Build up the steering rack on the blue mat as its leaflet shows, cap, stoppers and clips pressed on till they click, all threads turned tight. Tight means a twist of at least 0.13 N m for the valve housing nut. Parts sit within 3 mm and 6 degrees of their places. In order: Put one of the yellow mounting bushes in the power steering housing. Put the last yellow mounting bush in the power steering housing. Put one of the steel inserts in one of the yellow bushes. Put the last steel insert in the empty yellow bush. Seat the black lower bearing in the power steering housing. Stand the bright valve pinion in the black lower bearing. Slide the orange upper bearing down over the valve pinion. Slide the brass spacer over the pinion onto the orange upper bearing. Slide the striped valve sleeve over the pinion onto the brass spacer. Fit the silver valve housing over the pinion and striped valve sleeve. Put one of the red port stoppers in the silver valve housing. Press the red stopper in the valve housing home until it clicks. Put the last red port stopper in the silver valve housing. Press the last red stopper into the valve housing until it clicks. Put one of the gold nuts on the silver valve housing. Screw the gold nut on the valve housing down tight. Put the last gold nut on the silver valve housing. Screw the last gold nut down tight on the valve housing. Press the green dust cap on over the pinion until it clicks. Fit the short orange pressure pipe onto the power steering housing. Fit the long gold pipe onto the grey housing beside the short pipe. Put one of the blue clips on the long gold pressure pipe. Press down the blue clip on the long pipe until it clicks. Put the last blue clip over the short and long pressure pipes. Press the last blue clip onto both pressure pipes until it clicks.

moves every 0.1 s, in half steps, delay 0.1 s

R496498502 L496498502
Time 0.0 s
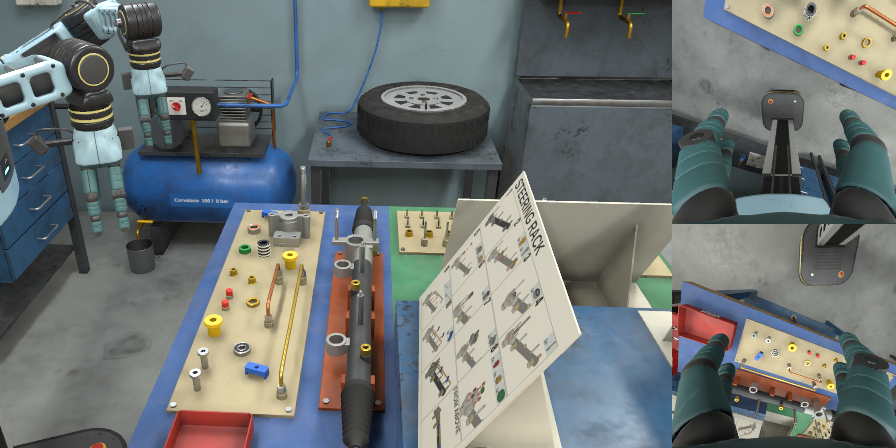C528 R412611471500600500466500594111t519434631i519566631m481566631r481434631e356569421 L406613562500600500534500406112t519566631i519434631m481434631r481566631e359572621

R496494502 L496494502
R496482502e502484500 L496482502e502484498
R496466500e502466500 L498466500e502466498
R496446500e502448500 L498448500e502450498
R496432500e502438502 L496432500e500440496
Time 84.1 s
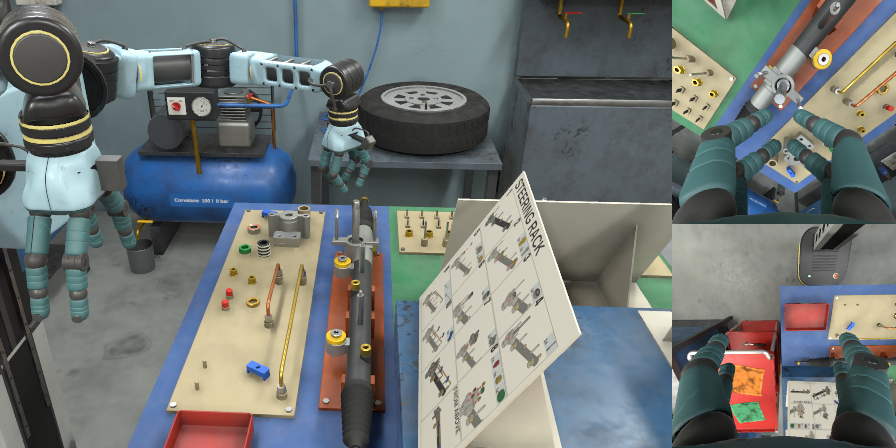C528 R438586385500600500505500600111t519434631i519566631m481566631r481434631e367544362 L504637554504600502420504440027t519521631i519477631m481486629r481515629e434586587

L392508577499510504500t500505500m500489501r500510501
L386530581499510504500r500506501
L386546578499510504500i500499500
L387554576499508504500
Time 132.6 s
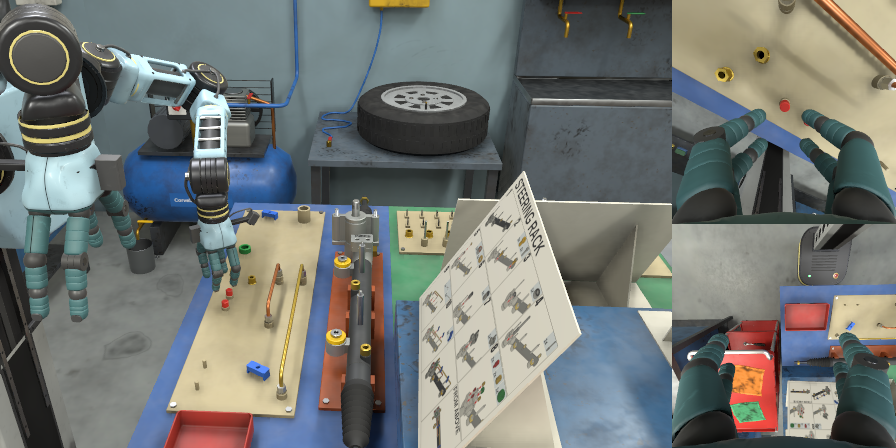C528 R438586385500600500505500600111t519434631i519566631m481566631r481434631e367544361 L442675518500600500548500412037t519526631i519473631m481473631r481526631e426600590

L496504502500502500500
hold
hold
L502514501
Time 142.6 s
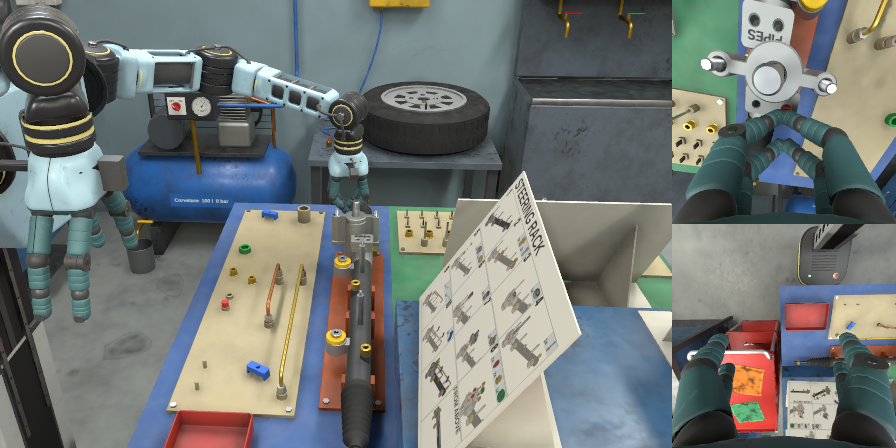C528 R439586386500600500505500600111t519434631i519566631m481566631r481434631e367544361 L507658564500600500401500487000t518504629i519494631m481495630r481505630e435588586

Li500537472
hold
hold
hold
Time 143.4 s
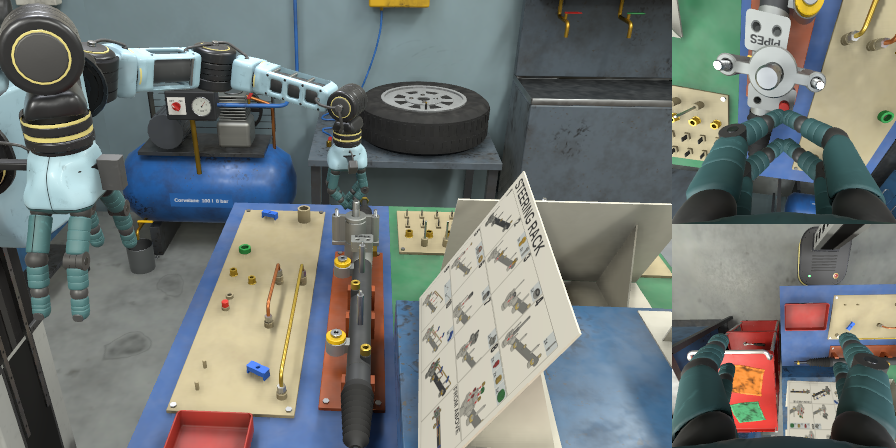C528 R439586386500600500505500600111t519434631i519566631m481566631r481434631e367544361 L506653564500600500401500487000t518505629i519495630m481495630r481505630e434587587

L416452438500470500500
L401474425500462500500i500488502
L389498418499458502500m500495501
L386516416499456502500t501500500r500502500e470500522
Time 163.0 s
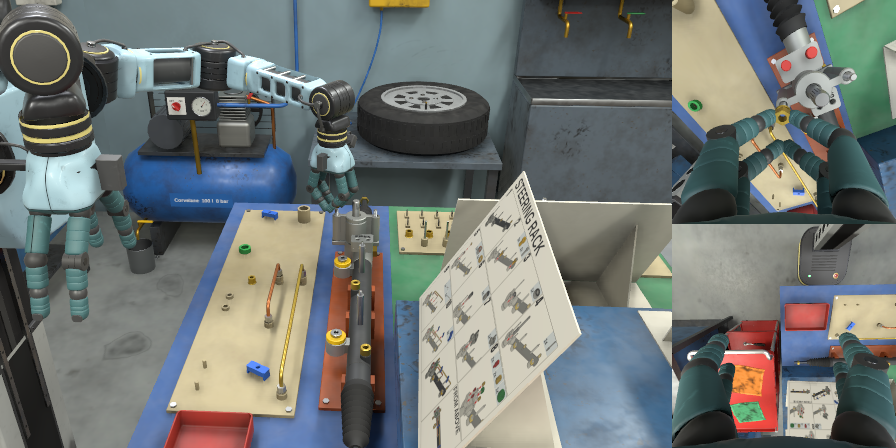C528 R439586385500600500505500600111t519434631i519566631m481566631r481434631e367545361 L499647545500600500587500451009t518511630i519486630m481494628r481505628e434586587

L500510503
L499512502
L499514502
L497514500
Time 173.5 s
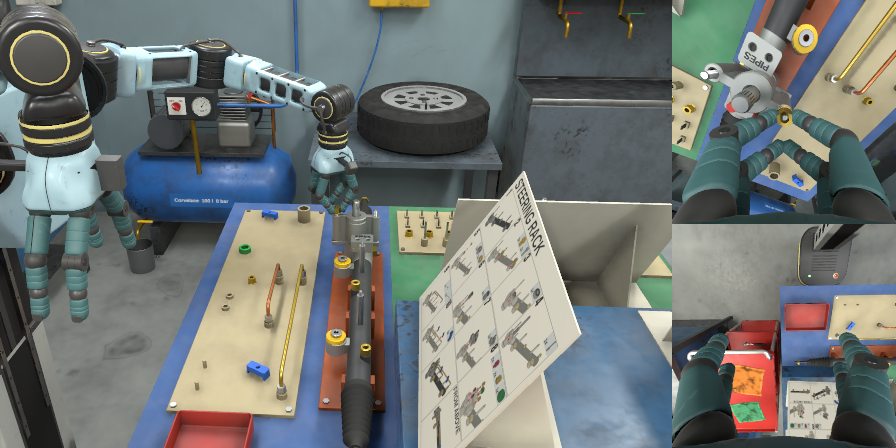C528 R439586385500600500505500600111t519434631i519566631m481566631r481434631e367544361 L499652554500600500410500456009t519513630i519488631m481495628r481505628e432586590

hold
hold
L496496502500492500500t500488495i500519491m500513493r500487493
L494494501500478500500t500496499i500507498m500504498r500496498
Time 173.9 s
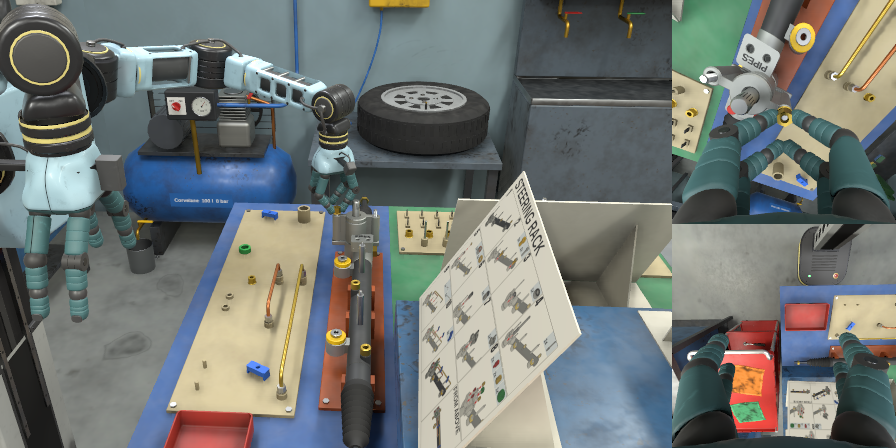C528 R438586385500600500505500600111t519434631i519566631m481566631r481434631e367544361 L499652554500600500409500459009t519513630i519488631m481495628r481505628e432586590

L491494498500448500500t500501500i500499500m500499500r500501500
L487496494498414499500t500503500i500497500m500497500r500503500
L484498487498380499500t500503499i500496499m500496500r500504500
L484498482500356500500i500497500
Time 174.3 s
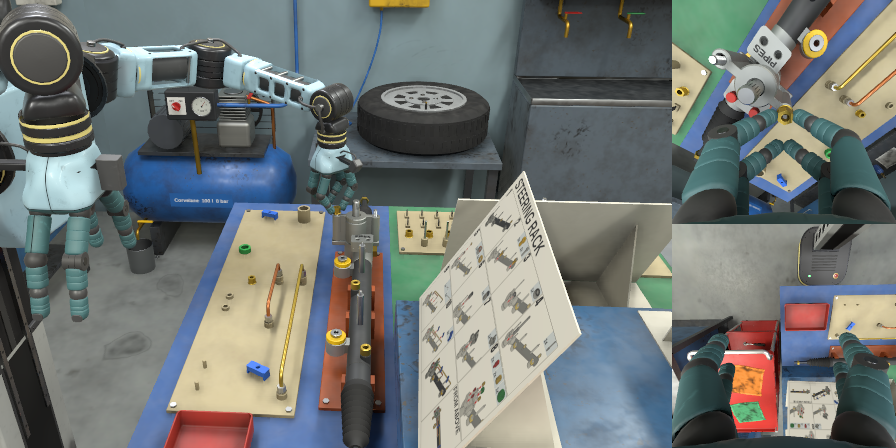C528 R438586386500600500505500600111t519434631i519566631m481566631r481434631e367544361 L498651553500600500425500434015t519516631i519486631m481492628r481508628e431586590

L488498477500344500500i500498500
L493498474500338500500t500501500
L498500473500336500500i500499500m500497500r500503500e510502490
L503500474500334500500t500500501i500498500m500495502r500505502e517502485
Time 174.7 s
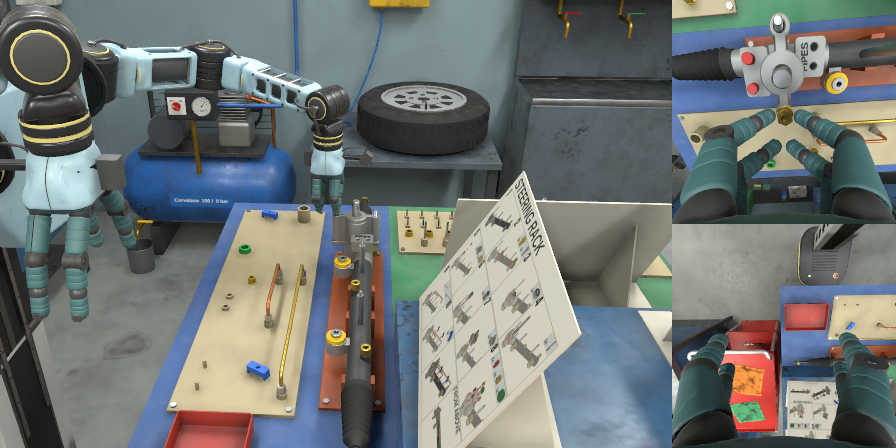C528 R439586386500600500505500600111t519434631i519566631m481566631r481434631e367544361 L496651550500600500498500400018t519518630i519483631m481490628r481510628e431587590

L509500476500334500500t500500501m500494502r500506502e518500484
L511500480500342500500m500494502r500506502
L510498488500384500500
L506498492500432500500m500497501r500503501
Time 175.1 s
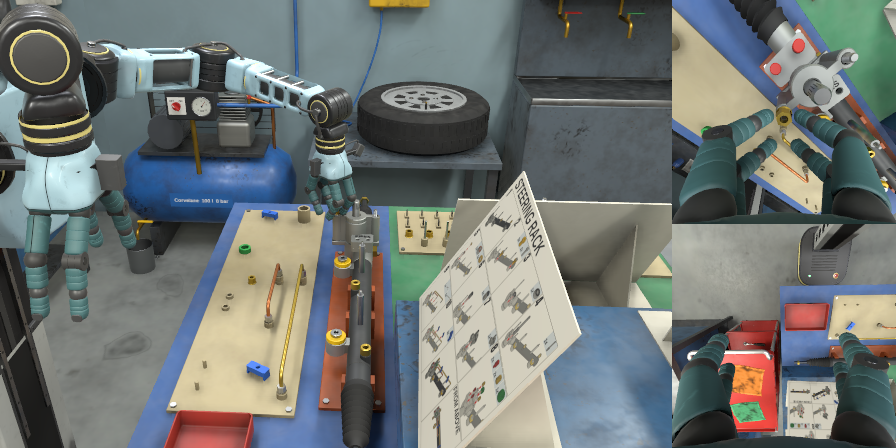C528 R438586386500600500505500600111t519434631i519566631m481566631r481434631e367545361 L498651547500600500569500427020t519518631i519482631m481485630r481515630e433587588

hold
hold
hold
hold
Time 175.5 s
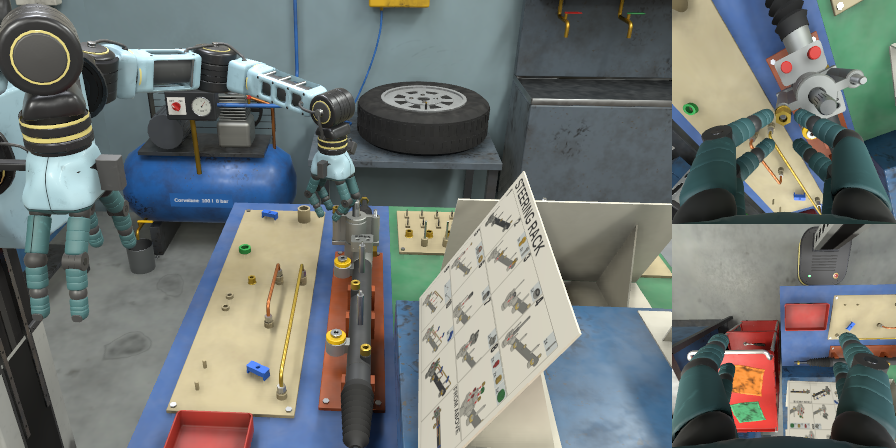C528 R438586386500600500505500600111t519434631i519566631m481566631r481434631e367545361 L499651546500600500587500450020t519518631i519482631m481482631r481518631e434587587

L497500500t500495500i500505500m500505500r500496500
L494502501501504498500
L493502502501512498500t500495500r500495500
L492502504501524498500t500495500i500505500m500505500r500495500
L489500507500552500500t500500499i500499500r500495500
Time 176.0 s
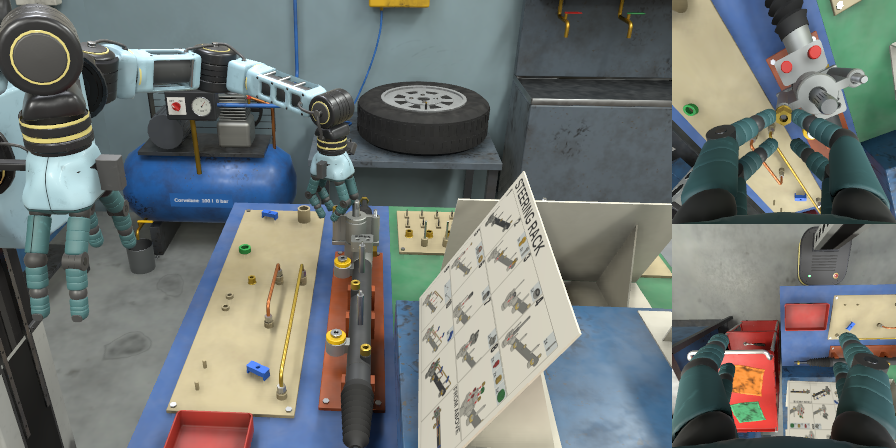C528 R438586385500600500505500600111t519434631i519566631m481566631r481434631e367545361 L498651546500600500586500449013t519514631i519485631m481486631r481515631e434587587

L487500510500582500500t500493497i500509497m500508497r500492497
L485500516499616502500t500487494i500519491m500516492r500484492
L487498520499640502500t500482492i500526487m500522488r500479488
L488498524500656500500i500524487m500517490r500483490
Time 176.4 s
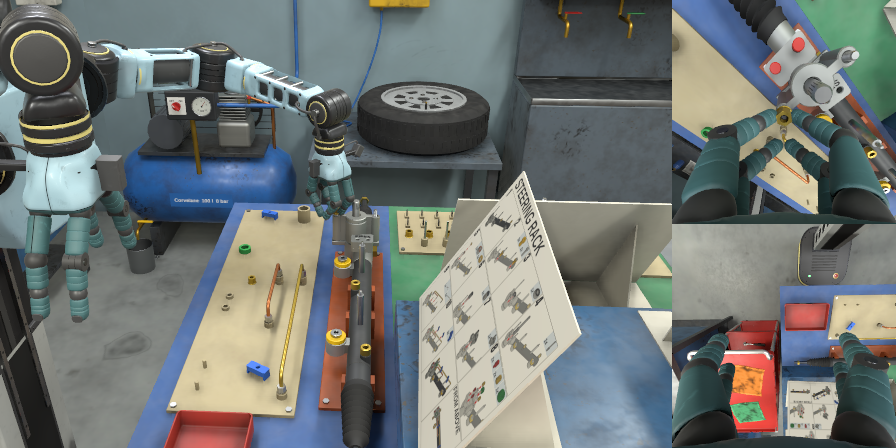C528 R439586385500600500505500600111t519434631i519566631m481566631r481434631e367545361 L497652547501600501568500427011t519514631i519486631m481491630r481508630e433587588

L494498526498662499500t500483492i500525487m500517490
L499498527498664499500
L506498528500666500500
L511498524500666500500
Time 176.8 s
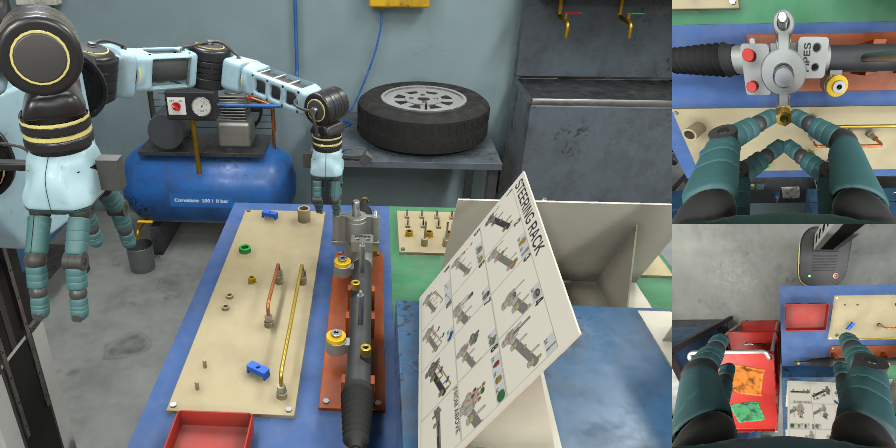C528 R438586386500600500505500600111t519434631i519566631m481566631r481434631e367545361 L496652551500600499482499402009t519512631i519487631m481495628r481506628e431587590

L515498520500658500500e507492495
L512498514500618500500
hold
hold
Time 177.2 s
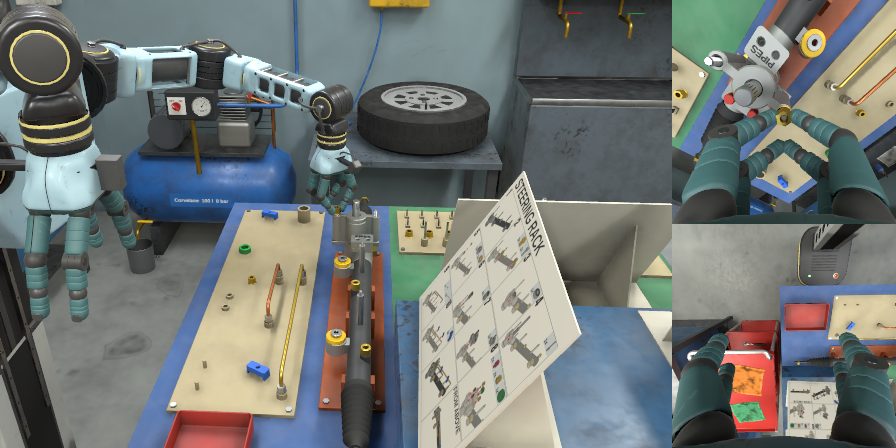C528 R438586385500600500505500600111t519434631i519566631m481566631r481434631e367545361 L498652554500600499415499447009t519513631i519487631m481495628r481506628e431586590

hold
hold
hold
L496496502500492500500t500487494i500519491m500513493r500488493
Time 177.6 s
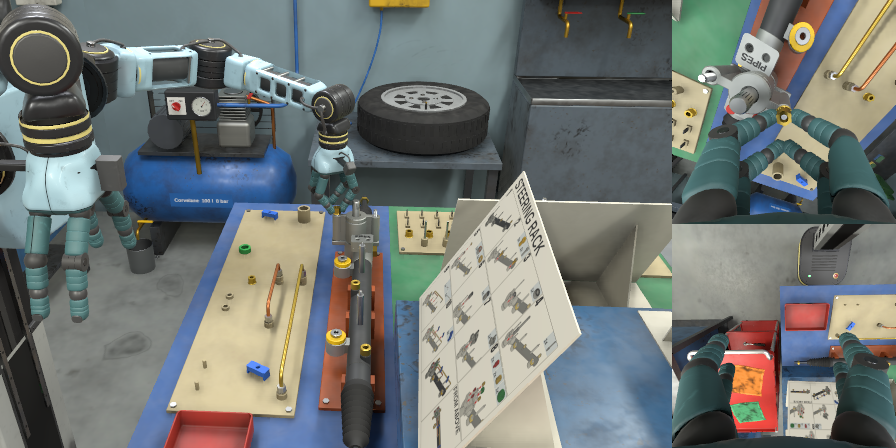C528 R439586385500600500505500600111t519434631i519566631m481566631r481434631e367545361 L499652554499600499409499459009t519512631i519487631m481495628r481506628e431586590

L494496501500478500500t500496499i500507498m500504498r500496498
L490496497500448500500t500501500i500499500m500499500r500501500
L485496493500414500500t500503500i500497500m500497500r500503500
L484496487500380500500t500504500i500495500m500496500r500504500
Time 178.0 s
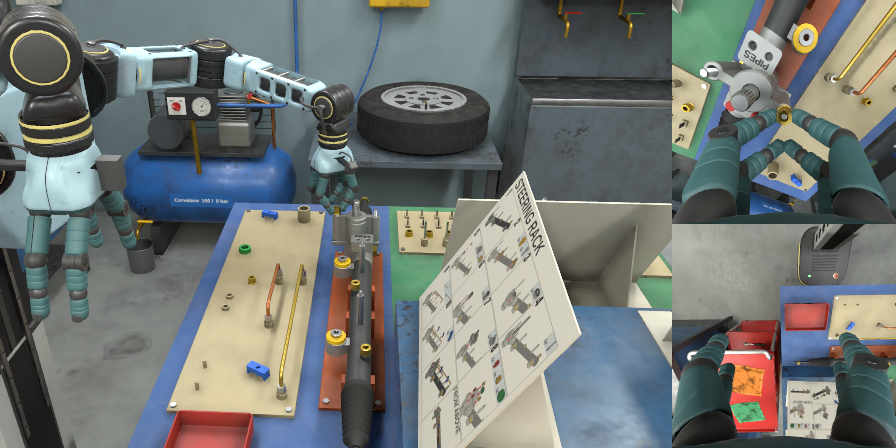C528 R439586385500600500505500600111t519434631i519566631m481566631r481434631e367545361 L498651554499600500413499450011t519514631i519486631m481494628r481507628e431586590

L484498482500356500500
L488500477500344500500t500502500i500498500
L493500474501338498500
L498498473501336498500m500495501r500504501e510502490
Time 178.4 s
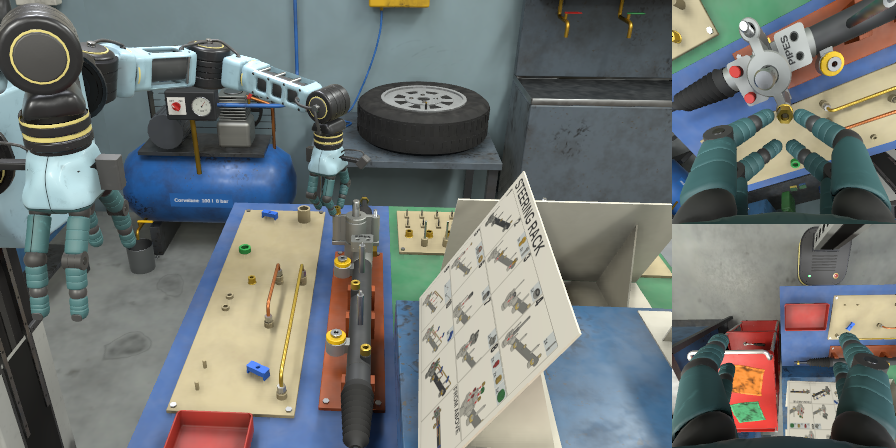C528 R438586386500600500505500600111t519434631i519566631m481566631r481434631e367545361 L496651552500600500466499406020t519518631i519482631m481490628r481510628e431587590

L503498474500334500500m500494502r500506502e516498487
L507498475498334499500m500493502r500506502e518504484
L512500479498342499500t500501500m500495502r500505502e519504482
L510498488500384500500
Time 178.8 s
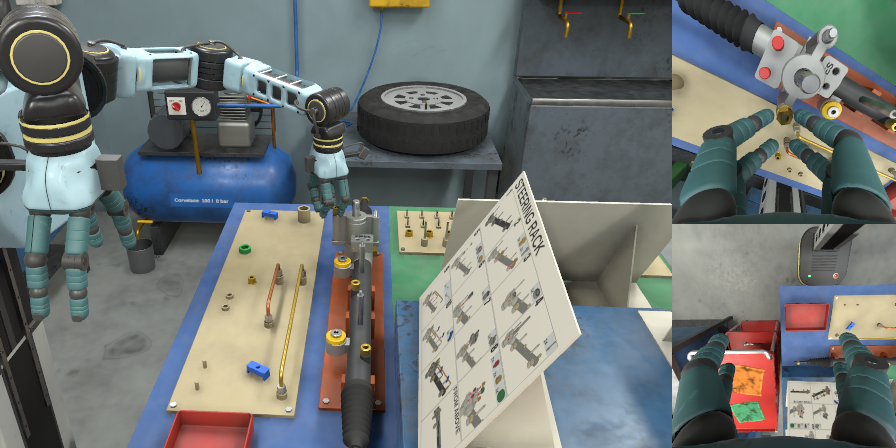C528 R438586386500600500505500600111t519434631i519566631m481566631r481434631e367544361 L497651547500600500551500414020t519518631i519482631m481485630r481515630e432587589

L505500494500432500500m500498501r500502501
hold
Li500499500r500501500
Lm500499500
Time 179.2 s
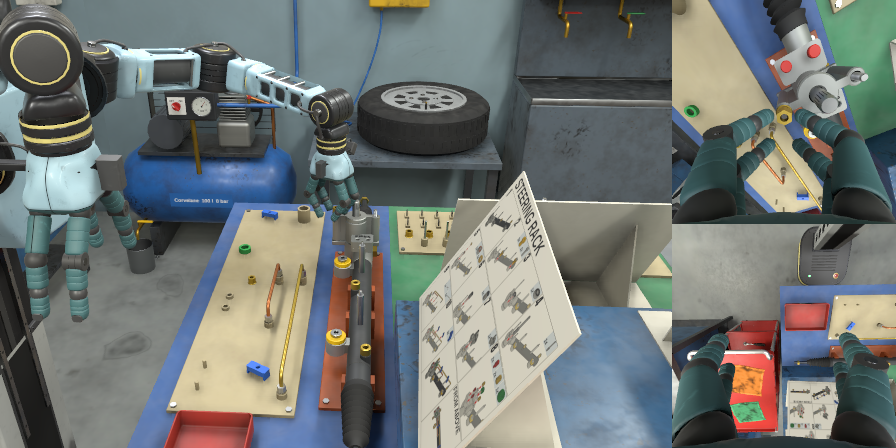C528 R439586385500600500505500600111t519434631i519566631m481566631r481434631e367544361 L498651546500600500586500449021t519519631i519482631m481482631r481518631e434587587

hold
Lt500495500i500505500m500505500r500495500
L500500500
L500500500500502500500i500505500m500505500
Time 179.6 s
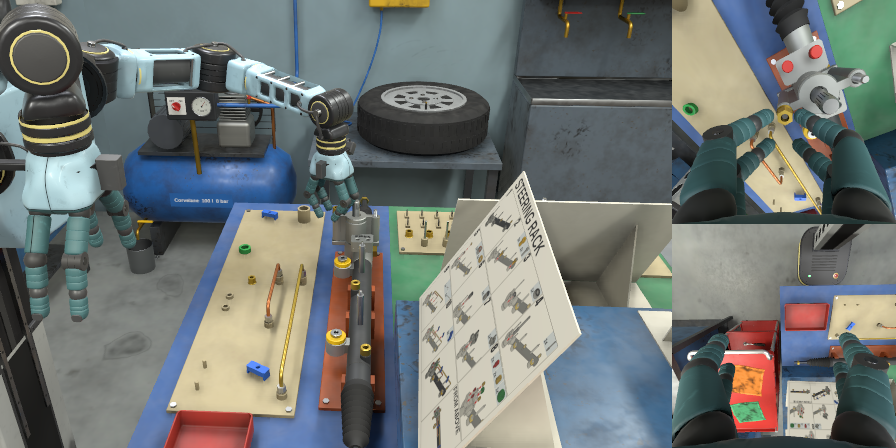C528 R438586386500600500505500600111t519434631i519566631m481566631r481434631e367544361 L498651546500600500587500450017t519517631i519483631m481484631r481516631e434587587

L499500502500510500500t500495500i500505500m500505500r500495500
L495500503500524500500t500497499i500506498m500505498r500495498
L492500507500552500500t500491496i500515493m500514494r500487494
L488500511500584500500t499486493i500524488m500521489r500479489
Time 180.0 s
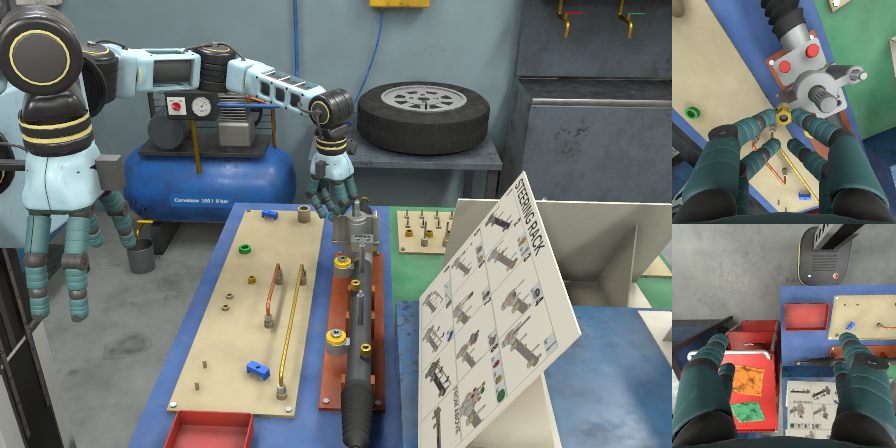C528 R438586385500600500505500600111t519434631i519566631m481566631r481434631e367544361 L498651546500600500583500444012t519514631i519486632m481490630r481511630e434587587

L487500516500616500500t499485492i500525486m500520488r500481489
L487500520500640500500t500484493i500526487m500517490r500482491
L490498525500654500500
L494498526500662500500i500525487
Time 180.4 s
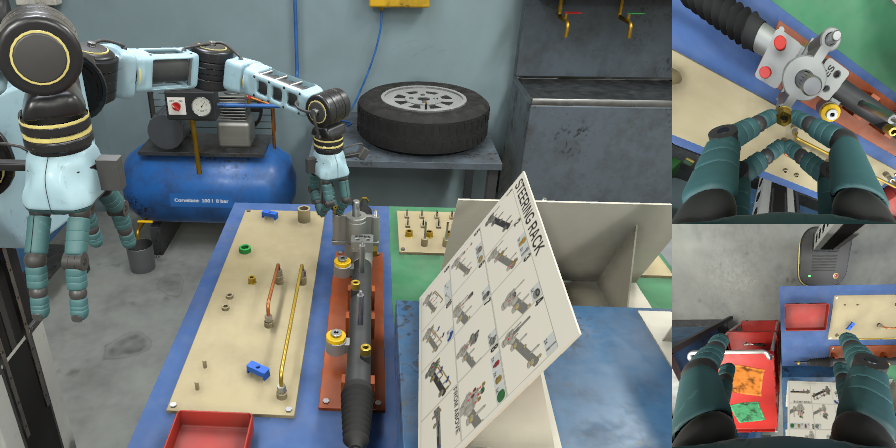C528 R438586385500600500505500600111t519434631i519566631m481566631r481434631e367544361 L496652548500600500536500407009t519512630i519487631m481495628r481506628e432587589

L500498528500664500500r500483490
L507498526500666500500
L511498524500666500500
L515498520500658500500
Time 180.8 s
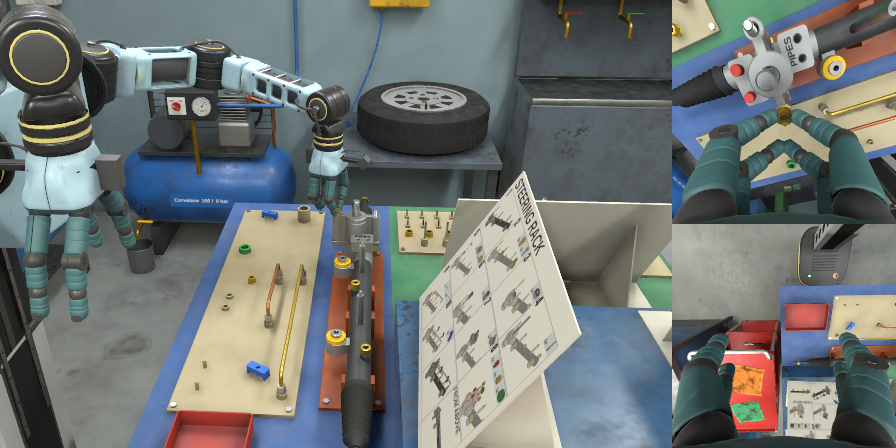C528 R438586385500600500505500600111t519434631i519566631m481566631r481434631e367544361 L497652552500600500451500413009t519513630i519488631m481495628r481505628e431587590

L513498513498616499500e505492497
L507498508498568499500
L502498504
hold
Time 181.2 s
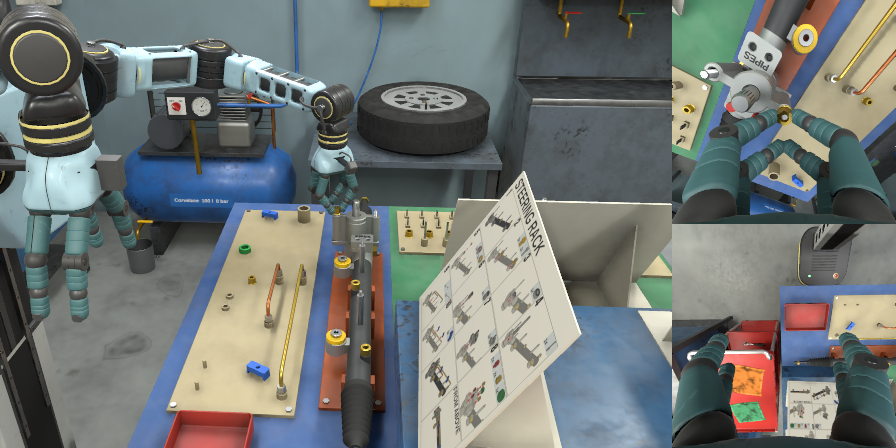C528 R438586386500600500505500600111t519434631i519566631m481566631r481434631e367545361 L499652554500600499410500456009t519513630i519488631m481495628r481505628e431586590

hold
hold
L497498500500492500500t500487495i500519491m500513493r500487493
L496496499500478500500t500496499i500507498m500505498r500496498
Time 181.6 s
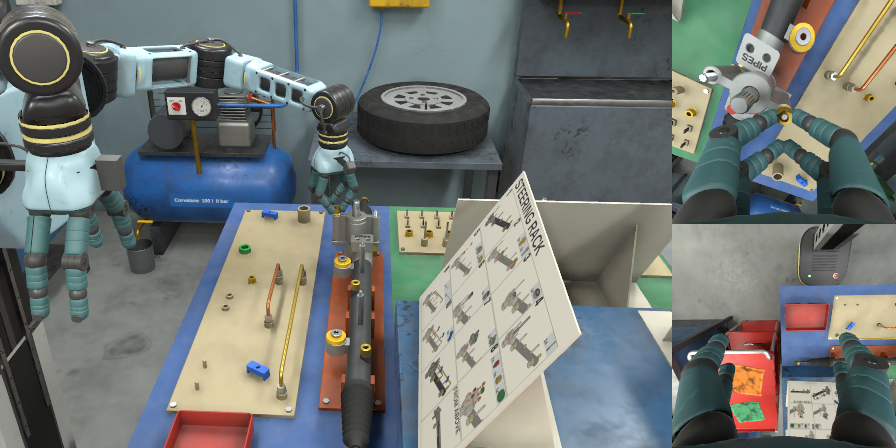C528 R438586385500600500505500600111t519434631i519566631m481566631r481434631e367545361 L499652554500600499409500459009t519513630i519488631m481495628r481505628e431586590

L491496498500448500500t500501500i500499500m500499500r500501500
L488496493500414500500t500503500i500497500m500497500r500503500
L484498487500380500500t500504500i500496500m500496500r500504500
L484498482500356500500
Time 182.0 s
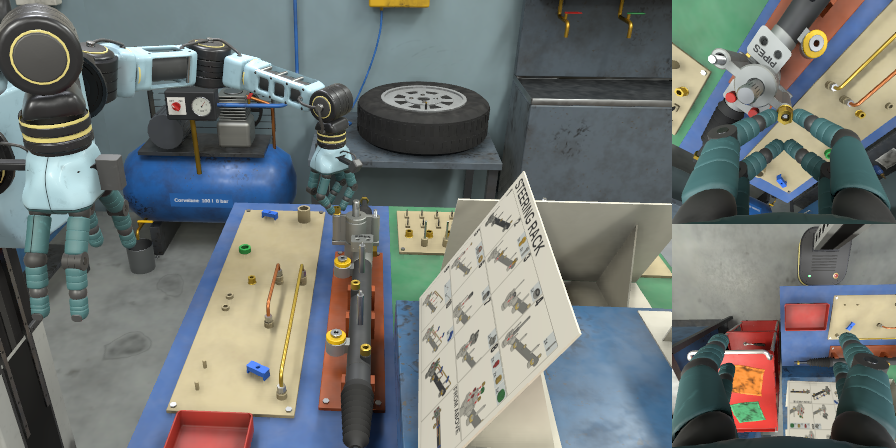C528 R438586386500600500505500600111t519434631i519566631m481566631r481434631e367545361 L498651553500600499425500434015t519516631i519486631m481492629r481508629e431586590

L488500477500344500500
L492500475500338500500
L498500473500336500500i500499500m500495501r500505501
L503498474500334500500i500499500m500493502r500506502e517502485
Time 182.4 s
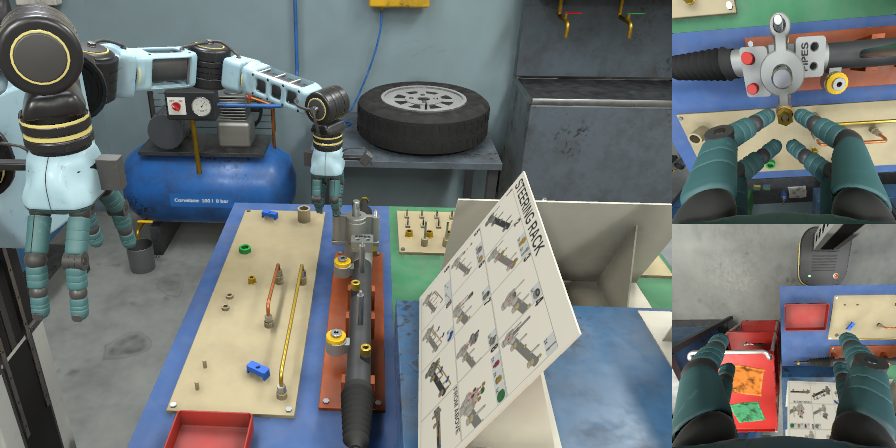C528 R438586386500600500505500600111t519434631i519566631m481566631r481434631e367545361 L496651550500600500498500400019t519518631i519483631m481490629r481510629e431587590

L507500475500334500500i500499500m500493502r500507502e519502482
L512498479500342500500i500499500e521504481
L510498488500384500500m500497501e513502487
L505498494500432500500
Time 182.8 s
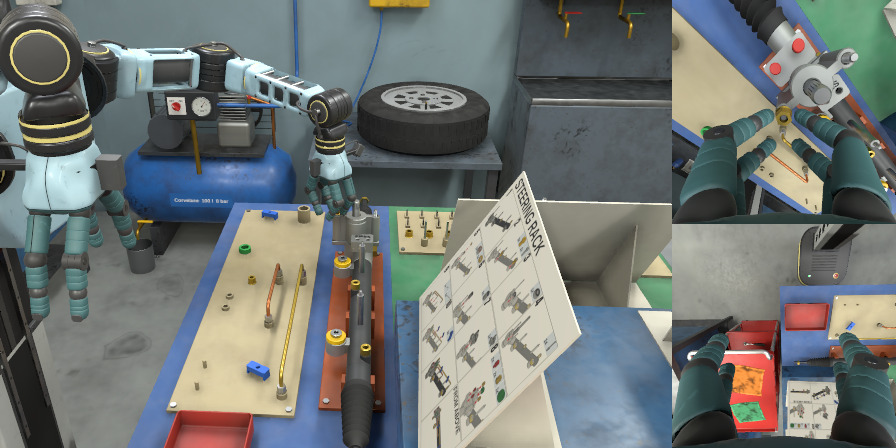C528 R438586386500600500505500600111t519434631i519566631m481566631r481434631e367544361 L498651546500600500575500434020t519518631i519482631m481483631r481517631e433587588

hold
Lm500499500
hold
hold
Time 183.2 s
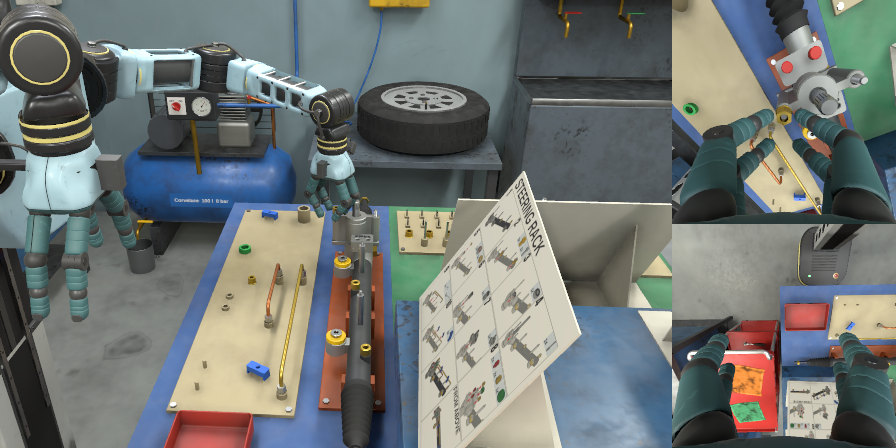C528 R438586386500600500505500600111t519434631i519566631m481566631r481434631e367545361 L498651546500600500587500451020t519518631i519482631m481482631r481518631e434587587

L498502499t499495500i500505500m500505500r500496500
L497504500500504500500
L496504499500512500500t500495500i500505500
L493502502500524500500t500495500i500505500m500505500r500496500
L491500505500552500500t501500500i500501500r500496501
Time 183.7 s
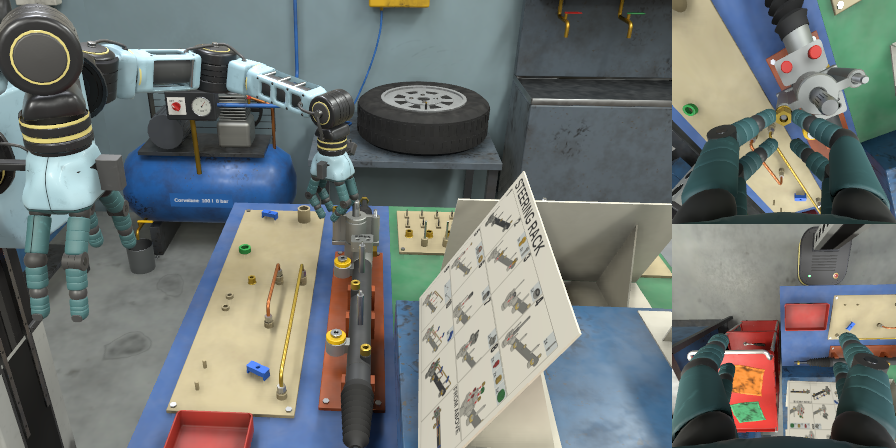C528 R438586385500600500505500600111t519434631i519566631m481566631r481434631e367545361 L498652546500600500586500449013t518514631i519485631m481486631r481514631e434588587

L487500510500582500500t500497499i500506498m500504499r500497499
L485500516500616500500t500490496i500516493m500512495r500488495
L487500520500640500500t499484492i500524487m500520489r500481489
L490500525500656500500t500482491i500526486m500520488r500480488
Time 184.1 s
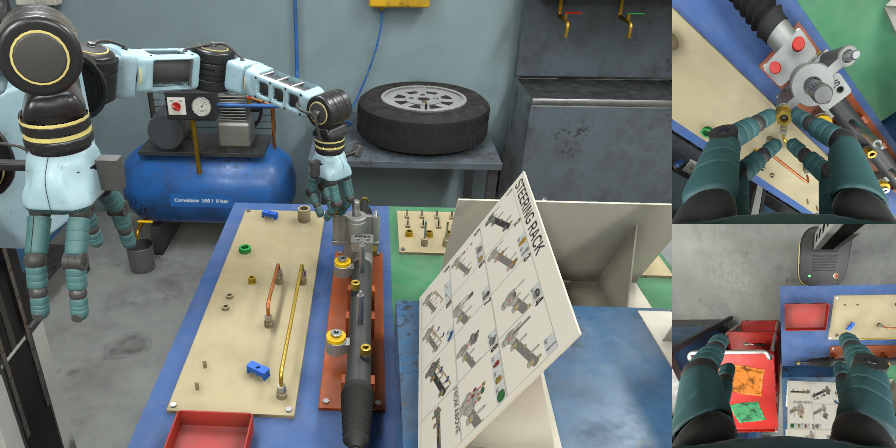C528 R438586385500600500505500600111t519434631i519566631m481566631r481434631e367545361 L497652547500600500562500421011t519513631i519486631m481491630r481509630e433587588

L494498526500662500500t500482492i500527486m500518490r500483490
L500498528500666500500m500517490
L507498526500666500500
L511498524500666500500e504494498
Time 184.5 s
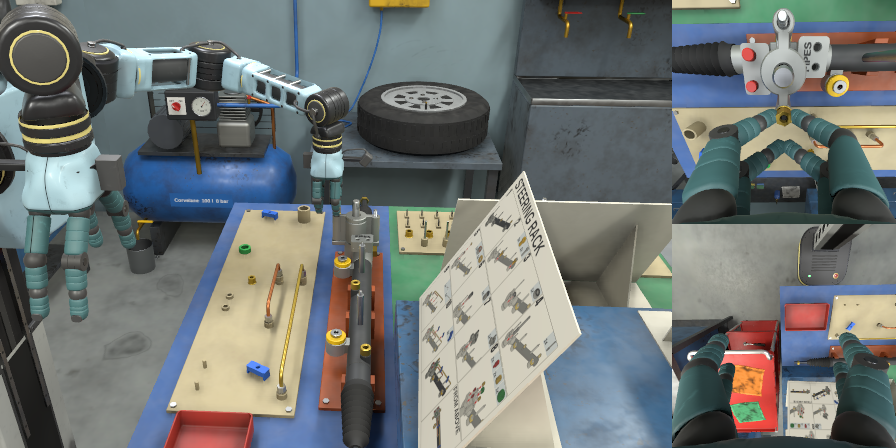C528 R438586385500600500505500600111t519434631i519566631m481566631r481434631e367545361 L496652550500600500482500402009t519512631i519487631m481495628r481506628e431587590

L515498520500658500500e505490497
L513498513500618500500
hold
hold
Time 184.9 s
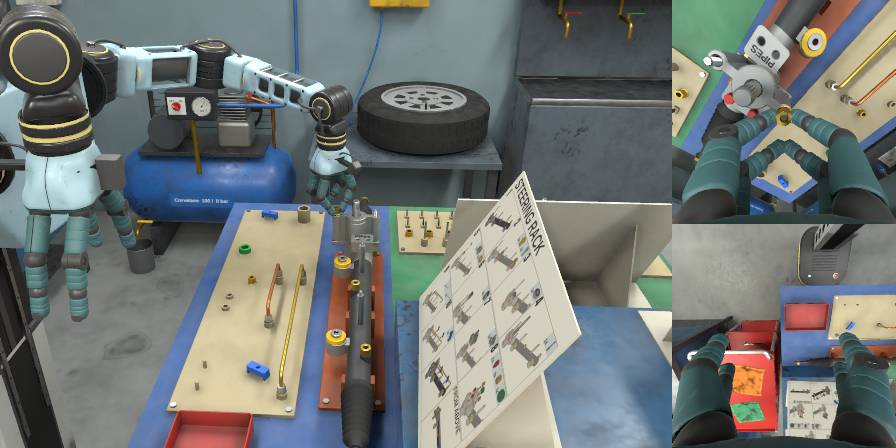C528 R438586386500600500505500600111t519434631i519566631m481566631r481434631e367545361 L498652554500600500415500447009t519512631i519487631m481495628r481506628e431586590

hold
L499498502
hold
hold
